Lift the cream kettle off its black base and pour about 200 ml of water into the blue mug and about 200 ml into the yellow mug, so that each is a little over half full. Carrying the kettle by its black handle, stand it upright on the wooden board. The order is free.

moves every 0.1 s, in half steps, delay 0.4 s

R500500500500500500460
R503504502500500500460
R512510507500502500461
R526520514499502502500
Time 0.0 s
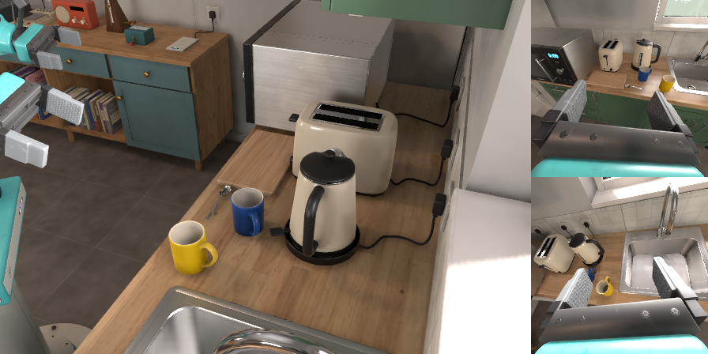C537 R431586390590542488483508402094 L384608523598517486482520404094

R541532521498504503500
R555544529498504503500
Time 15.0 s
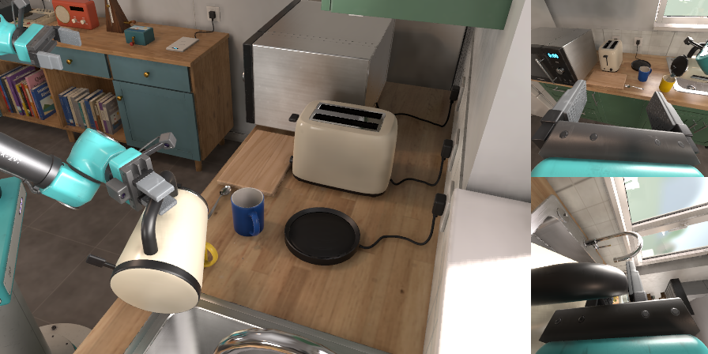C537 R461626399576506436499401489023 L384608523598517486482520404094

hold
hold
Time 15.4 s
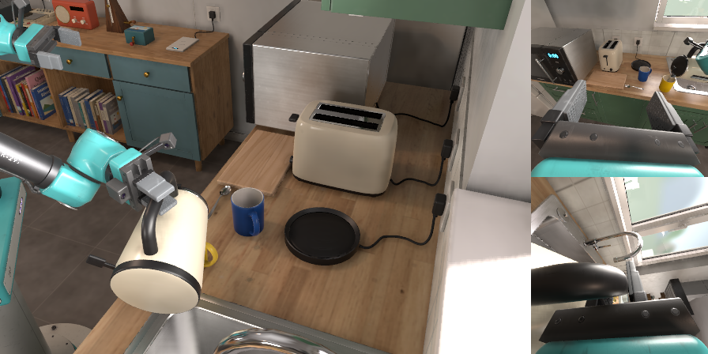C537 R461626399576506436499401489023 L384608523598517486482520404094

hold
hold
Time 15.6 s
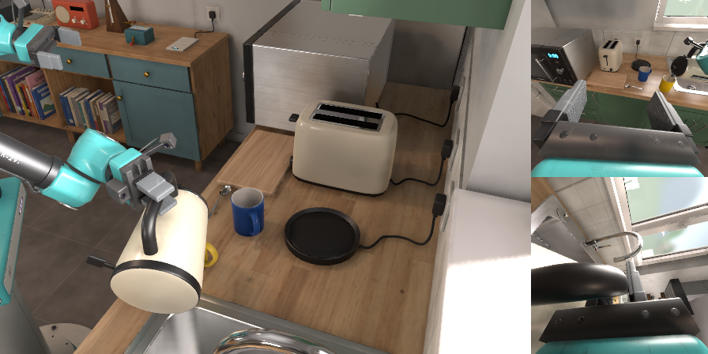C537 R461626399576506436499401489023 L384608523598517486482520404094

hold
hold
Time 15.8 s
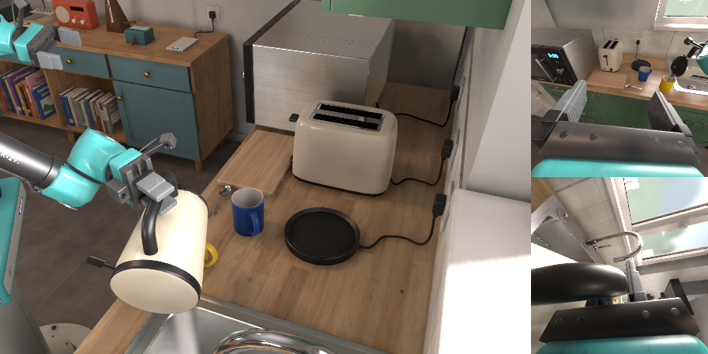C537 R461626399576506436499401489023 L384608523598517486482520404094

hold
hold
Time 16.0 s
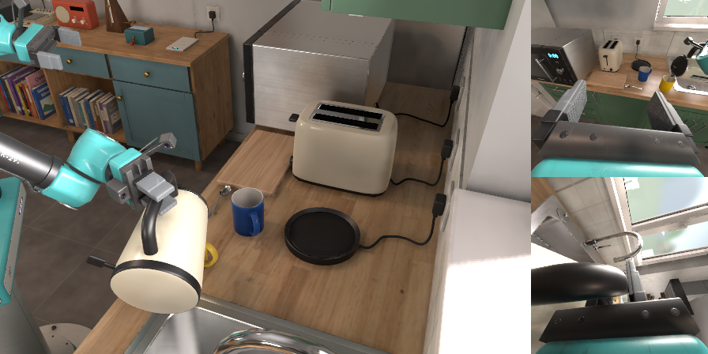C537 R461626399576506436499401489023 L384608523598517486482520404094

hold
hold
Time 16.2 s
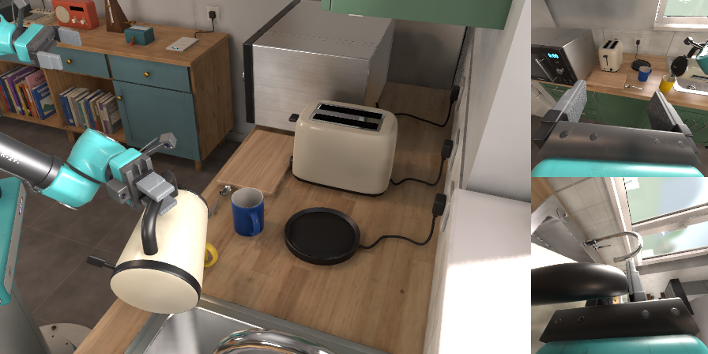C537 R461626399576506436499401489023 L384608523598517486482520404094

hold
hold
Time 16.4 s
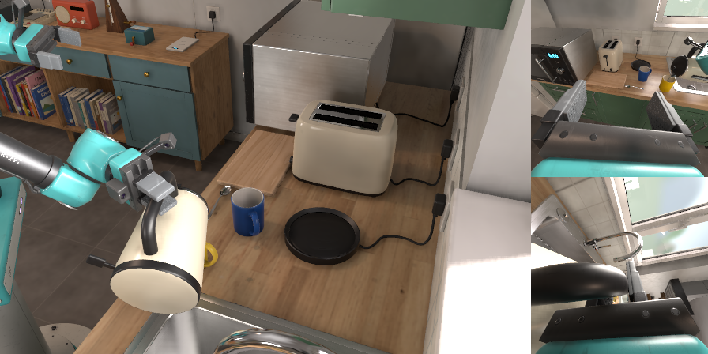C537 R461626399576506436499401489023 L384608523598517486482520404094

hold
hold
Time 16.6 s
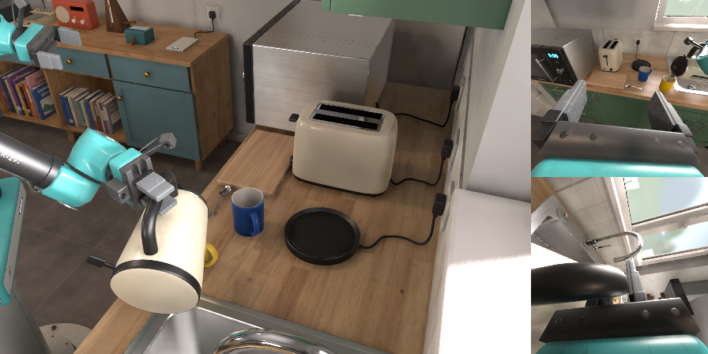C537 R461626399576506436499401489023 L384608523598517486482520404094

hold
hold
